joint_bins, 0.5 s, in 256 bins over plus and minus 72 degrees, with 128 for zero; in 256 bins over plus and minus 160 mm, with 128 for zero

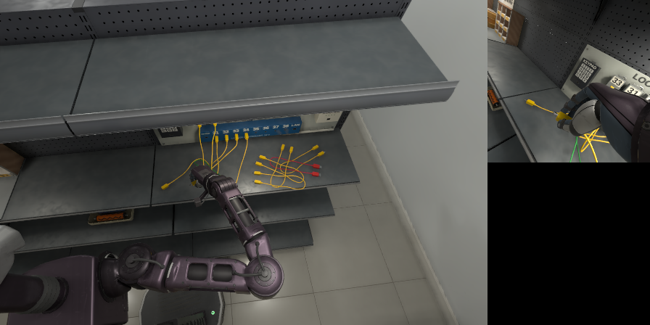R joints 83 117 -87 131 112 -34 -10, 336 -328 1205, 19 31 -93, 93 25 27, 9, tips 14 27 105, 19 48 106, 3 49 105, -10 44 102, -23 43 92. Torso joints 837. Base. Camera -81 -396 2001, 48 -14 -87, -28 -96 -1

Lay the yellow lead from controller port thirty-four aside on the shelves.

114 97 119 111 124 127 113 0 128 128 128 128 128 128 128 128 128 128 128 128 128 128 128 128 128 128 128
